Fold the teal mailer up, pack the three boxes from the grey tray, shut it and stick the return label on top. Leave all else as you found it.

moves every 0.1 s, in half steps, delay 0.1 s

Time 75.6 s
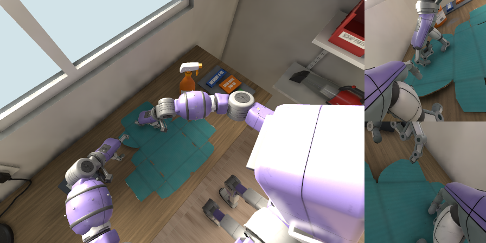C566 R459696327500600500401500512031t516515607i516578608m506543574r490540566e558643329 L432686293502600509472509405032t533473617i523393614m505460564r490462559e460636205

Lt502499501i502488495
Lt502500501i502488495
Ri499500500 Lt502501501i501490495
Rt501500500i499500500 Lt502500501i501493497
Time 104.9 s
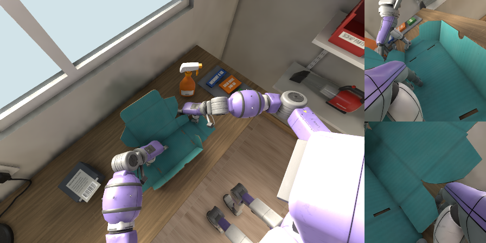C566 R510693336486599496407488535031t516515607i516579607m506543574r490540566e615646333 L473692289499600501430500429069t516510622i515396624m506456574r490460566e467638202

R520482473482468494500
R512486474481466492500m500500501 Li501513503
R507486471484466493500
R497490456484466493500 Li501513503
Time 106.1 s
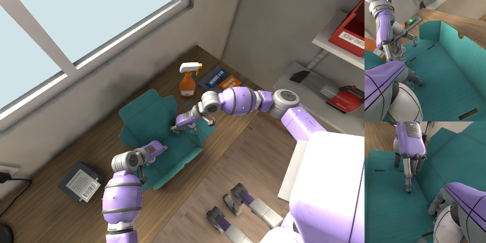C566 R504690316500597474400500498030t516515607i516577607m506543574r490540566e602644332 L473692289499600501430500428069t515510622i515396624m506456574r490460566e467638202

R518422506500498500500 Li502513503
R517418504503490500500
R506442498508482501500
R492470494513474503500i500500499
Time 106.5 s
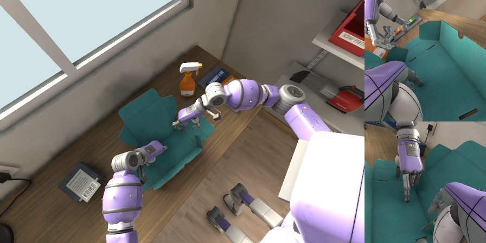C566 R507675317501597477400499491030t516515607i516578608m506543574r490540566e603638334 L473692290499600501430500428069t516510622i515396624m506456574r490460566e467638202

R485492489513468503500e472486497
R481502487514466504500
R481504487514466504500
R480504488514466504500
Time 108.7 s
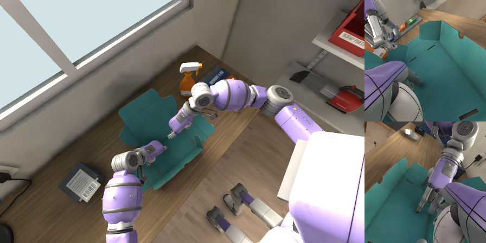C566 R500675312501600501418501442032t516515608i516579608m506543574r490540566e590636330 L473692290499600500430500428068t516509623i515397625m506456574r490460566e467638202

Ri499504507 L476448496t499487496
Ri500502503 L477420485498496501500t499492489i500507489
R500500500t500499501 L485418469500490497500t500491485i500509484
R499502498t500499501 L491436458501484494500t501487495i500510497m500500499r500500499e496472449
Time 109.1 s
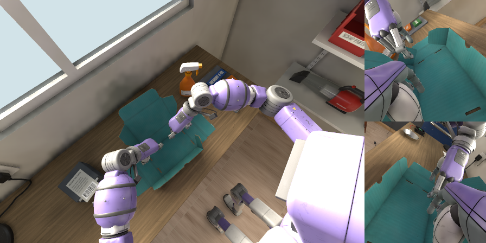C566 R499675312501600501418501442040t515509616i515585618m506543574r490540566e590636330 L469680288499600499433499426039t515490617i515417617m506456574r490460566e466634202

R492516491 L505468452502478490500t499500499i499499498m499500500r500500501e499480433
R488530482 L516494450503472487500t499501499i500500499m499500500r500500501
R487534477 L522510448503468487500t500493496i502508495m500500498r500500498
R486536480 L522510448503468487500t500502498i500500497m501500500r500500499
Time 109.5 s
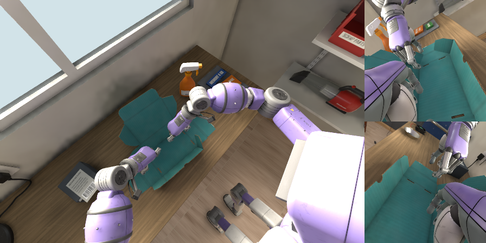C566 R497679309501600500418501442041t515508617i515585618m506543574r490540566e588638329 L471675276507600501450505414028t515483611i516424611m506456573r490460566e466630184

R493562488 L524510447503468487500t500501500i500499499
R496578495e500532490 L523510450503470487500t500495499i500504498m500500499r500500499
R500564500 L523512450504468486500t500501500i500499500m500500501r500500501
R500536500 L522512448504468486500t500496499i500504499m500500499r500500499
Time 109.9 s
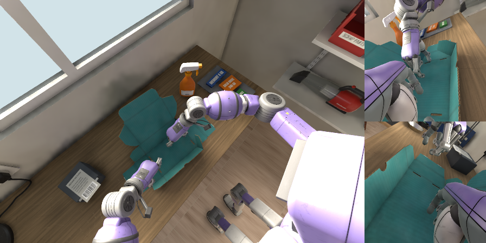C566 R496692307501600500418501442041t515508617i515585618m506543574r490540566e587643328 L476677266514599506470510405024t515481610i516426609m506456573r490460565e469629171

R502520499 L524512447503470487500t501504497i500496498m500500501r500500501
R503526500 L520510452503472487500r500500501
R503528500500500497500 L511506473501482492500
Li500498500
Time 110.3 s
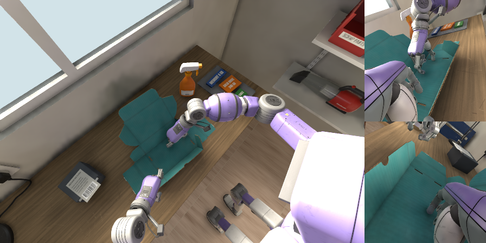C566 R496693307500600501418501443041t515508617i515585617m506543574r490540566e587645327 L481679255521597512493514401030t516484607i516422607m506456574r490460566e477625154

L498502501
Ri500501501
Rt501501501 L498502501500500500500
hold
Rt501502501 L498516507
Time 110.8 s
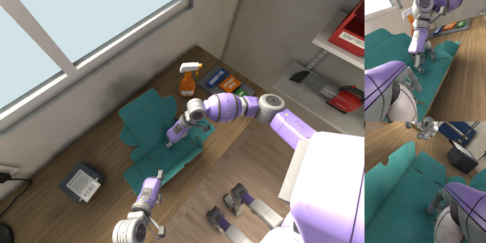C566 R496693307500600501418501443041t515508617i515585617m506543574r490540566e587645327 L481679255522597512493514401031t516484607i516422607m506456574r490460566e477625154

Ri500502502 L497542515
L498564520
L498568520
L483544524
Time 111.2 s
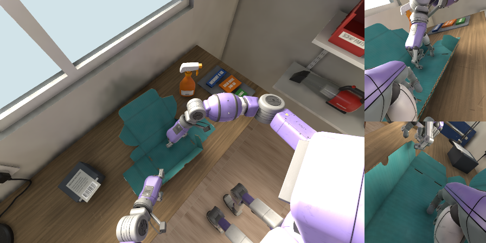C566 R496693307500600501418501443041t515508617i515584618m506543574r490540566e587645327 L481687258522597512493514401031t516484607i516422607m506456574r490460566e476628157

L460504530
Ri500503502 L452478545
Rt501503501 L462474560
L480482571t499500500e476508562
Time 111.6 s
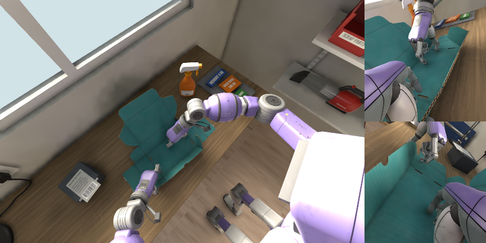C566 R496693307500600501418500443041t515508617i515584618m506543574r490540566e587645327 L475690264522597512493514401031t517485607i516422607m506456574r490460566e472631164

R503528500 L501492577
Ri500504501 L523502572
L540508558
L547510541t500499500
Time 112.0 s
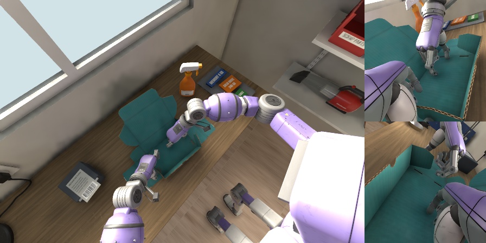C566 R496693307500600501418500443041t515508617i515584618m506543574r490540566e587645327 L477687281522597512493514401031t515485607i516422607m506456574r490460566e467635180

Ri500504501 L543512521
Rt501503500 L533512509
L517508504
L500482503t501500500
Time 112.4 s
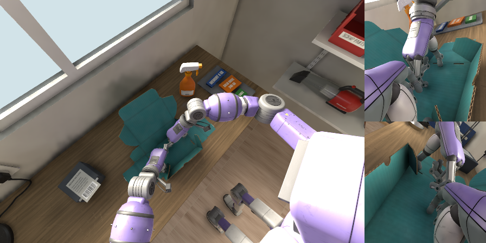C566 R496693308500600501418501443041t515508617i515585618m506543574r490540566e587645327 L485689285522597512493514401030t515484607i516423607m506456574r490460566e467636182

L482438500e498474494
L460422492500496503500e499464486
L441442482499486506500
Ri499504501 L423480473498478507500
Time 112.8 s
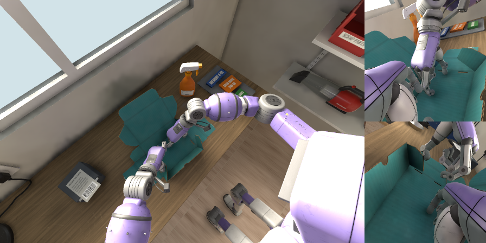C566 R496693308500600501418500443041t515509617i515585618m506543574r490540566e587645327 L482679284521597513494514401030t516484607i516422607m506456574r490460566e467631181

L409514469496470511500
L405532467499466514500
L407538466499464514500
Rt500502501 L405534485497470513500
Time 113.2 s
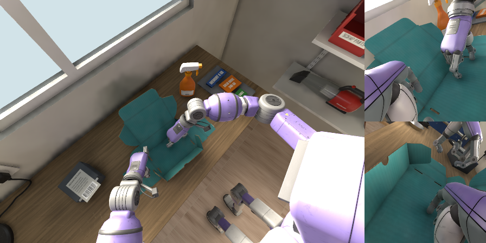C566 R496693308500600501418500442041t515509617i515585618m506543574r490540566e587645327 L463679278510598515514513402030t516484607i516422607m506456574r490460566e468630173

L408528521498480510500
Rt501502501 L424534547499490506500e484512560
L453556549
L483562540
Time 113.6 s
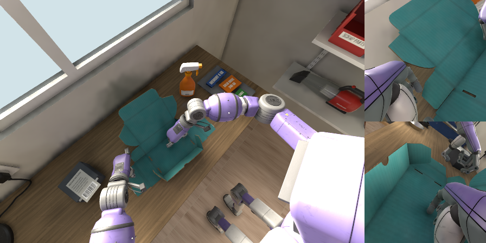C566 R496693307500600501418500443041t515508617i515585618m506543574r490540566e587645327 L445686280501599515529514405030t516484607i516421607m506456574r490460566e467632179

L513556528
L527524504499506498500
L527490470496516493500
L525478458494524487500
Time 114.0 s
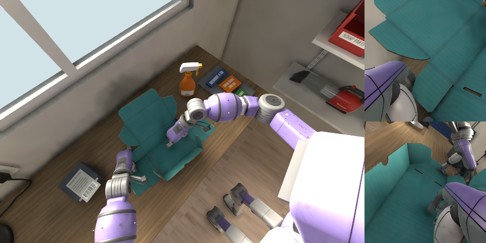C566 R496693307500600501418501442041t515508617i515585618m506543574r490540566e587645327 L445695285502599514528513405030t516484607i516421607m506457574r490460566e467635184

L520476471494530484500
Rt501502500 L520480483492534484500
L522482489492536484500
L535484495492534484500
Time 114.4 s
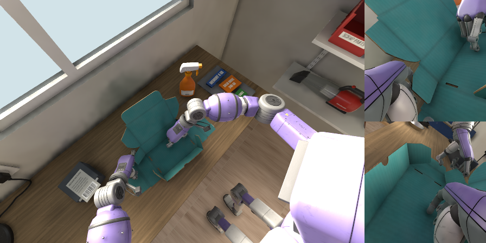C566 R496693307500600501418501442041t515508617i515585618m506543574r490540566e587645327 L452690277516599506505506400030t516484607i516421607m506456574r490460566e467634182

L552490504490534485500
Ri499505501 L558496520491526489500e494498536
L551502533495512494500e496496529
L539508538
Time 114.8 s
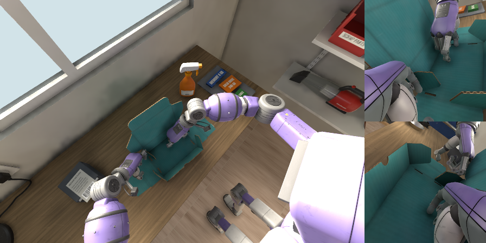C566 R496693307500600501418500442041t515508617i515585618m506543574r490540566e587645327 L462687278525597497486501401030t516484607i516422607m506456574r490460566e466634186

L525514536
L511512530
L502508519
L497484503
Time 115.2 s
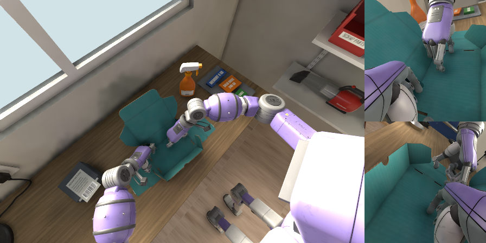C566 R496693307500600501418500442041t515509617i515585618m506543574r490540566e587645327 L468689285526597496484500401030t516484607i516422607m506456574r490460566e466635193

L490444488
L484418477501504502500i499500500
L481428471503510503500
L476450468505518506500
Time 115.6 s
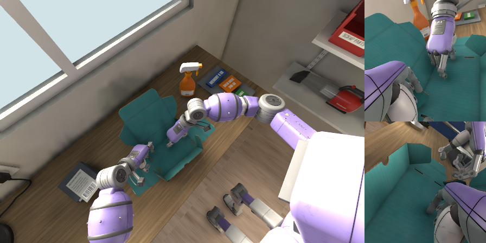C566 R496693307500600501418500442041t515509617i515585618m506543574r490540566e587645327 L467679283525597496483500401030t516484607i516422607m506456574r490460566e466632190

Rt501501501 L473478468509526508500
L473496470509532508500e501496492
L470502470509532508500
L470500470509532511500
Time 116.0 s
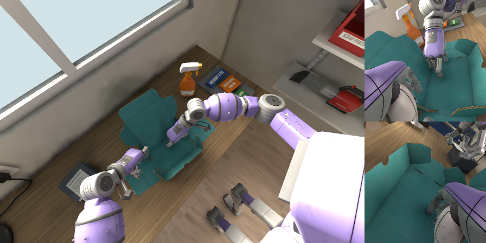C566 R496693307500600501418500442041t515508617i515585618m506543574r490540566e587645327 L462672276519598498466505406030t516484607i516422607m506456574r490460566e466630186

L472502469509532511500
L472502469509532511500
L472506469510532510500
Rt502502501 L470524467509530508500
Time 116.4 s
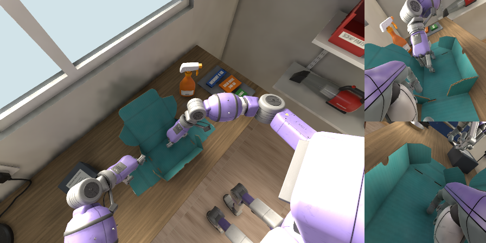C566 R496693307500600501418501442041t515508617i515585618m506543574r490540566e587645327 L455672268510599503442508419030t516484607i516422607m506456574r490460566e466630184

L468554467506524508500
L469580471504516505500
Ri500505502 L474594478e503524503
L483576488
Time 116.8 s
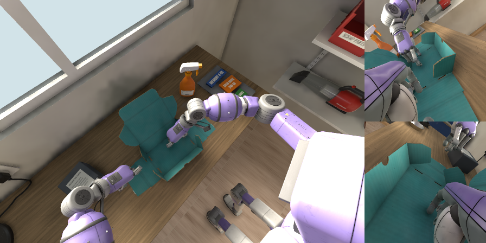C566 R496693307500600501418501442041t515508617i515585618m506543574r490540566e587645327 L449684261507600506430509429030t516484607i516422607m506456574r490460566e467635185

L491538495500500503500
Ri500506501
hold
hold
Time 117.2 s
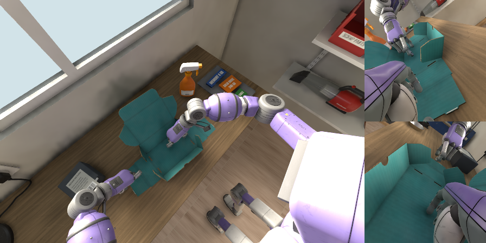C566 R496693307500600501418500442041t515508617i515585618m506543574r490540566e587645327 L447691260506600506429509430030t516484607i516422607m506456574r490460566e467636184

Ri499506501
L497502503
L495504504
hold
hold
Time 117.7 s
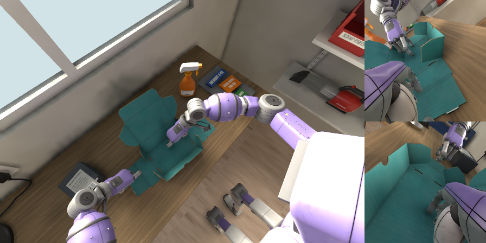C566 R496693308500600501418500442041t515509617i515585618m506543574r490540566e587645327 L447691260506600506429508430030t516484607i516422607m506456574r490460566e467636185

Rt501501500
hold
L497504500
L500516500
L501528502
L503528503
L503522503
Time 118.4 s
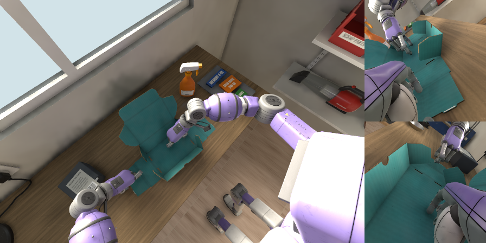C566 R496693308500600501418500442041t515509617i515585618m506543574r490540566e587645327 L448695260506600506430508430030t516484607i516422607m506456574r490460566e467638185

L506514508
L510508512
L511508514t500501500
L511508514
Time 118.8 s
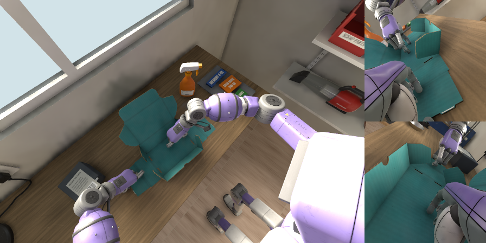C566 R496693307500600501418500442041t515509617i515585618m506543574r490540566e587645327 L449696261505600506430508429030t516484607i516422607m506456574r490460566e467638185

L510504512500500497500
Ri499506500 L508500509
L506492508t500497499
L505486506t500496499
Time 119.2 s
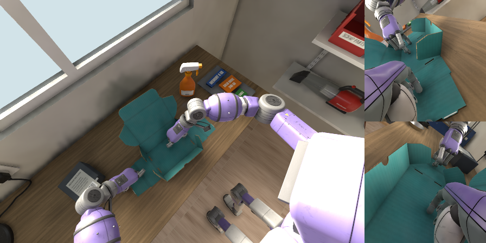C566 R496693307500600501418500442041t515509617i515585618m506543574r490540566e587645327 L450696262505600506430508429034t515488608i516422607m506456574r490460566e467638185

Ri499506501 L504478507t501495498
L505478509
L505484509t501494497
hold
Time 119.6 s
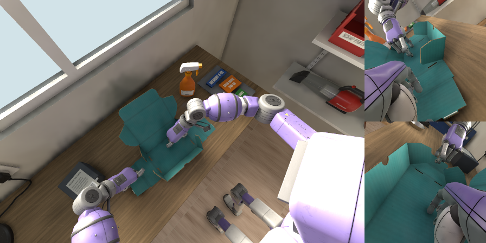C566 R496693307500600501418501442041t515508617i515585617m506543574r490540566e587645327 L450692262506600506430508429033t516487608i516422607m506456574r490460566e467637185

Rt501501501i499506502
Lt500495497
hold
L510494510
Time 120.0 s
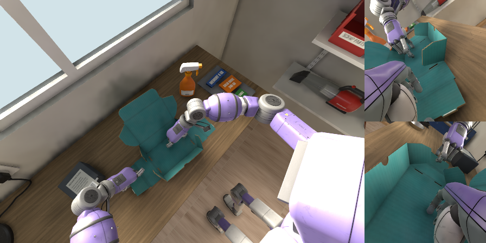C566 R496693307500600501418501442041t515508617i515584618m506543574r490540566e587645327 L450691262506600506430508429031t516485607i516422607m506456574r490460566e467637184

L514488514
Ri499508501 L517482517
Rt502502500 L519480520
L522480521t500496498
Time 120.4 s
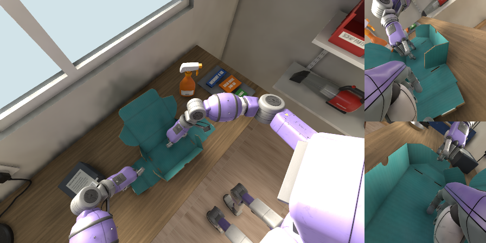C566 R496693307500600501418501442041t515508617i515584618m506543574r490540566e587645327 L451687263505600506430508429030t516484607i516422607m506456574r490460566e467635184

Ri500508501 L523484522e497488505
L522490523
L514496517t500499499
L488512492
